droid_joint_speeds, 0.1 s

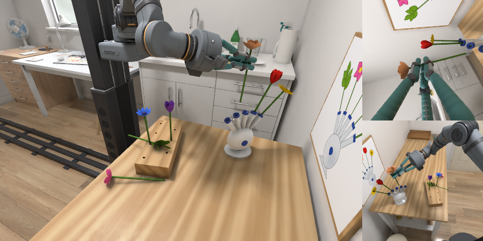R joints 44 1 56 84 53 92 66, 689 -217 322, 69 67 -27, 27 -59 -76, 10. Torso joints 846. Base. Camera 733 -818 464, -35 78 -52, 91 41 0

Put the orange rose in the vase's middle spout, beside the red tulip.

[0.09, -0.07, 0.72, -1.10, -0.19, 0.64, 0.47, 0.93, 0.000, 0.000, 0.000, 0.00]
